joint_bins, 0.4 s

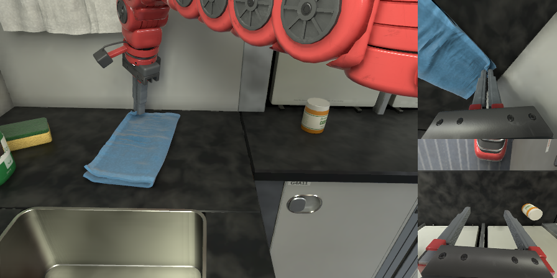R joints 33 35 -33 6 17 -40 40, 617 5 177, 0 0 -100, 0 100 0, 80. L joints 34 29 4 2 1 -26 -81, 646 622 35, 23 20 -95, 59 75 30, 3. Torso joints 879. Camera 58 408 324, 85 6 -53, 9 -100 3

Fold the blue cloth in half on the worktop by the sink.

128 128 128 128 128 128 128 255 134 128 124 128 127 128 130 12 129
